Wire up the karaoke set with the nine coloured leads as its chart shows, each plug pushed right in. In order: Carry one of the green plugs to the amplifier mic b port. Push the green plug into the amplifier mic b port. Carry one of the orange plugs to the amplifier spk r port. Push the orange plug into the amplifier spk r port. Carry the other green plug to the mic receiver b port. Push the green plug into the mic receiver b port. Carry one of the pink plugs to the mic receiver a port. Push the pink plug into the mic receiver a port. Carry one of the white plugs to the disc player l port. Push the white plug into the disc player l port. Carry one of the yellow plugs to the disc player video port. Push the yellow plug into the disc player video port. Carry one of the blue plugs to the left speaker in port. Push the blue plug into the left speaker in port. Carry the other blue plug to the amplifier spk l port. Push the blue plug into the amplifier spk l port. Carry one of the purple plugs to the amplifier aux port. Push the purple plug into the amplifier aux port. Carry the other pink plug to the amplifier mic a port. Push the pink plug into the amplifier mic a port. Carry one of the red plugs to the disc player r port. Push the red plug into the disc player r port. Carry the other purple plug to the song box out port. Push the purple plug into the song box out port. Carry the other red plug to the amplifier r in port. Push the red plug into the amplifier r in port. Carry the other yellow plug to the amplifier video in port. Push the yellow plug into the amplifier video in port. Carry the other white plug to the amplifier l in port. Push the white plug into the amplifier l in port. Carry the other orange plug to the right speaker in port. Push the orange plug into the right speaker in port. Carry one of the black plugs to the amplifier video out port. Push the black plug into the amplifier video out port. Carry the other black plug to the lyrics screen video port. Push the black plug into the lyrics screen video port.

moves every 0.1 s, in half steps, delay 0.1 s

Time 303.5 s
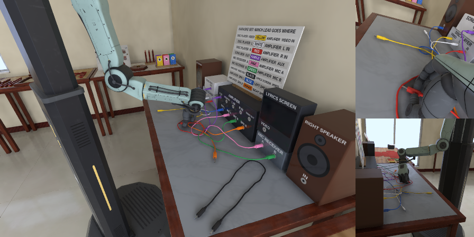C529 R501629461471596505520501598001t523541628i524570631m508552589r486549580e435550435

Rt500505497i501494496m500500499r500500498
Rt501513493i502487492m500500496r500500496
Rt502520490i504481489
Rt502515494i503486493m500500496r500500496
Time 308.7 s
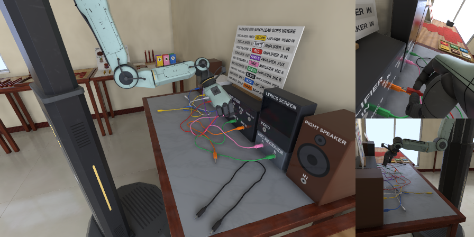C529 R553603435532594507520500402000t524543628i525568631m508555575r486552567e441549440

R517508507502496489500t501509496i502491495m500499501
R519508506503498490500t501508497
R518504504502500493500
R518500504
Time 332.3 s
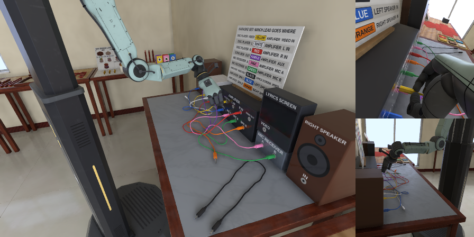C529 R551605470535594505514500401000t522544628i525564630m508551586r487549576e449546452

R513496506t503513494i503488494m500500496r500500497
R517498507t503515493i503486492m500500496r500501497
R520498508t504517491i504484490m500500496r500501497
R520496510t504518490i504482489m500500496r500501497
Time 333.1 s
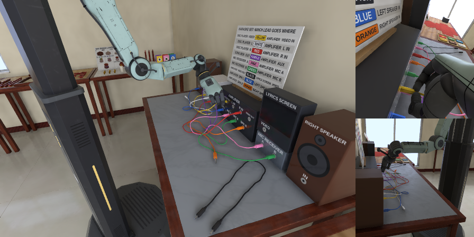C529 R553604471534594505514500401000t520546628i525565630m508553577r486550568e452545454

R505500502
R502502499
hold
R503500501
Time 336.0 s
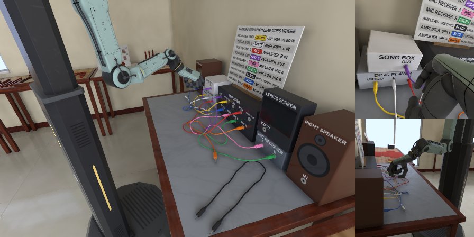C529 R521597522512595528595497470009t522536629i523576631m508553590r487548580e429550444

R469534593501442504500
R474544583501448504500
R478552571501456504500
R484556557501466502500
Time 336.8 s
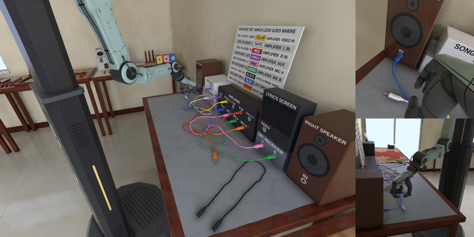C529 R511617548492596528597500526009t522536629i523576631m508553590r487548580e436548453

R501510502500498500500
hold
hold
R498500501
R495502515
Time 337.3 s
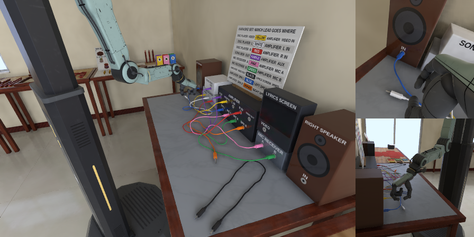C529 R511619549492596528596500527009t522536629i523576631m508553590r487548580e436548454

R490506531500498500500
R485510541500496500500
R484514546500496500500
R485518541500496500500
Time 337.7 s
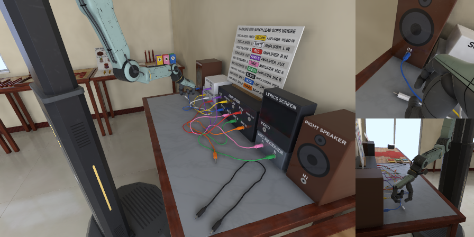C529 R509620555491596528596500529009t522536629i523576631m508553590r487548580e438547457

R489520534502496499500
R492522520
R497522510
R499520503
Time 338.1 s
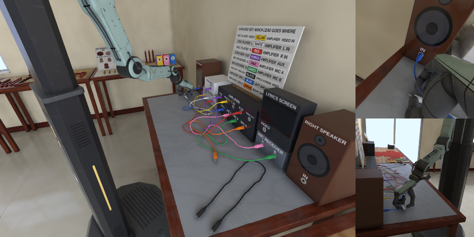C529 R506625562491595528595500531009t522536629i523576631m508553590r487548580e440545463

R500516500
R502508493
R505502485
R506502481
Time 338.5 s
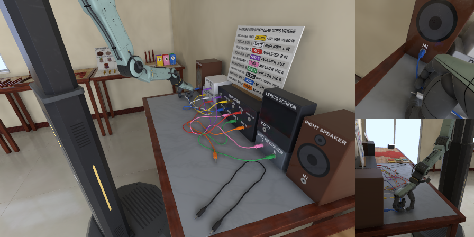C529 R506628562491595529595500531009t522536629i523576631m508553590r487548580e441545464

R506502481
R507500483
R507502485
R503504490
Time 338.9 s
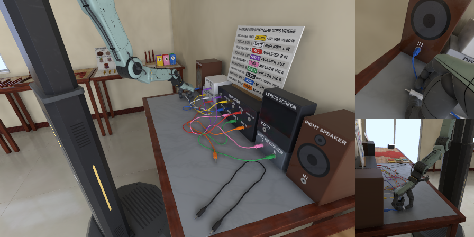C529 R508628558491595529595500531009t522536629i523576631m508553590r487548580e440546462

R501504496
Ri500499500
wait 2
Rt500502500i501496500
Rt500504500i501495500
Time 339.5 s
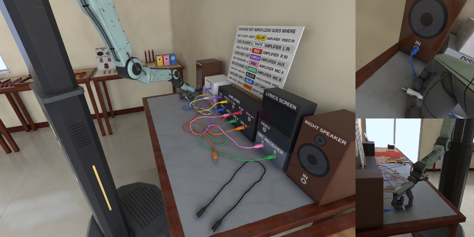C529 R508629557491595529595500531008t522537629i524576631m508553590r487548580e440546461

hold
Ri500495500
Ri500495500
Rt499502500i500495500
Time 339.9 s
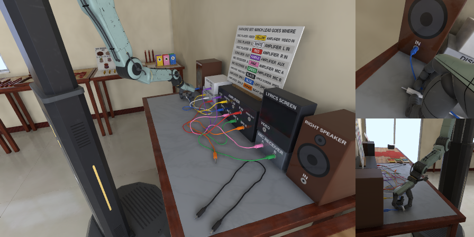C529 R508629557491595529595500531002t523541629i524571631m508553590r487548580e440546461

Rt500503500i501494500
R498504501t500499500i500499499
Rt501507497i502492496m500500498r500501498
R497506499t502515493i503485491m500499496r500500496
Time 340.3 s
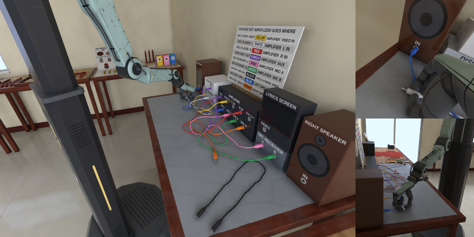C529 R509629557491595529595500531000t522541628i525568631m508553590r487548580e440546461

Rt503520489i504480487
Ri504481488m500500496r500500496
Rm500500496r500500497
R497506499t502519490m500500496r500500497
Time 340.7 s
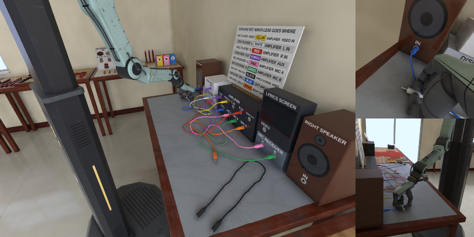C529 R508629557491595529595500531000t523543628i525566630m508552585r487548575e440546461

Rm500500496r500501497
Rm500500496r500501497
hold
Rm500500497r500501497
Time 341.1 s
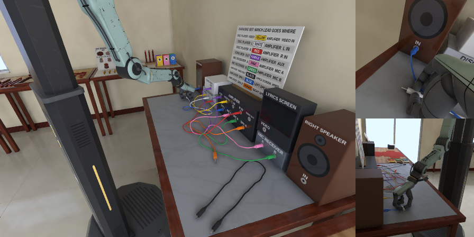C529 R508629557491595529595499531000t523544628i525567630m508552579r487549571e440546461

hold
Rm500501498r500501498
Rr500502499
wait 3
R499478496
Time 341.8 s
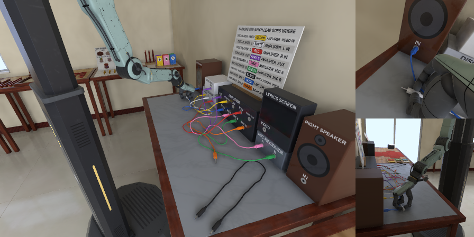C529 R508629557491595529595499531000t523544628i525567630m508553577r487552568e440546461

R499454490498504501500
R500436475500514500500
R501428453500522500500
R505426435499530498500
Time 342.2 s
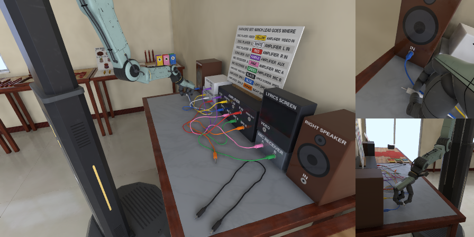C529 R508620554492595529596500526000t523544628i525567630m508553577r487552568e437548456

R508434421499536498500
R513446411499542498500
R517458405499544498500
R523468403499546498500
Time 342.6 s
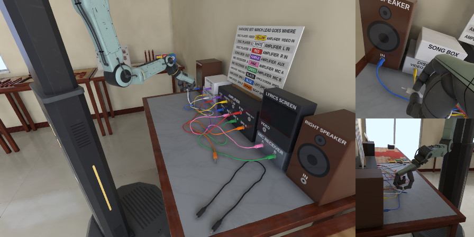C529 R510605537502595530600498500000t523544628i525567630m508553577r487552568e429550445

R529474401498546501500
R533482401498546501500
R538486402498546501500
R538490402498546501500
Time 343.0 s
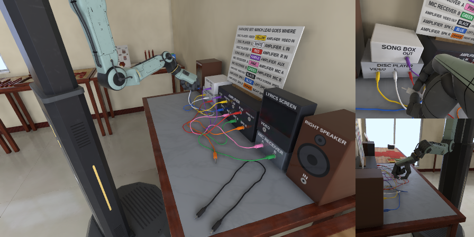C529 R516600518510595528595499470000t523544628i525566630m508553577r487552568e425550439

R540490401498546501500
R541490401498544501500
R542490403498544501500
R540488403498546501500
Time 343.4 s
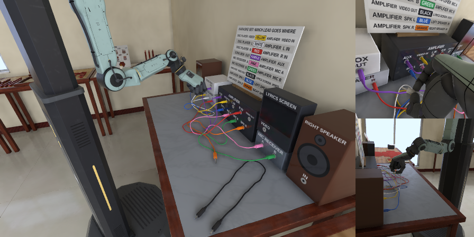C529 R525597493519595523577500436000t522544628i525566630m508553577r487552568e425550438

R540488403498546501500
R540486401497546499500
R540486403497546499500
R540494410498544501500
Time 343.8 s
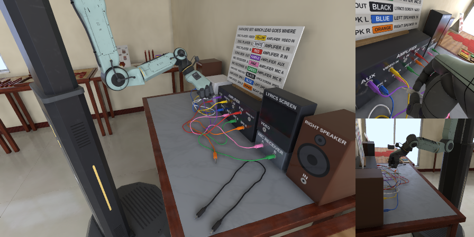C529 R534594471525595516551501414000t522544628i525566630m508553577r487552568e429550440

R541504422498538501500
R540522444497528499500
R535536467497520499500
R527536486
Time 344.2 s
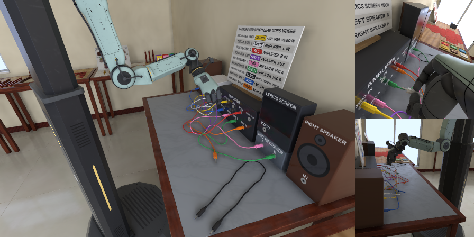C529 R543596453528596508525501403000t522544628i525566630m508553577r487552568e437549442

R520530497498504501500
R511516500
hold
Rt503518490i504482489m500501499r500500499
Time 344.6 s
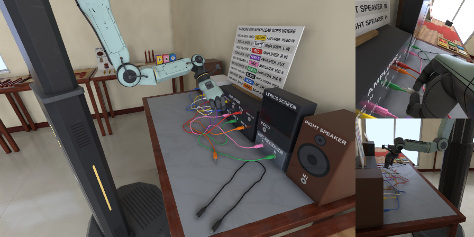C529 R547603451528596506520500402000t522544628i525566630m508553577r487552568e442548444

R500500500t502514493i503486492m500501498
Rt501509496i502490495m500501498r500501498
Rr500500499
R503500501
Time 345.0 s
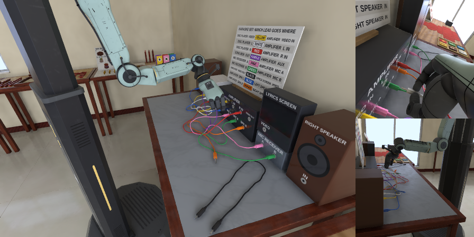C529 R547603451528596506520500402000t522543628i525566631m508554575r486552567e442548444

R510502503499498498500m500500501r500499501
R521504505
R525504506501496497500
R525504506501496497500
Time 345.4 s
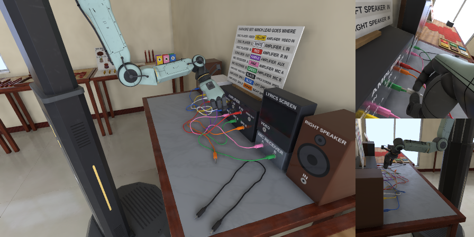C529 R550603452529596506521499402000t522543628i525567631m508554575r487552567e443548445

R524504507501498497500
R524500507
R517500505
R511500502
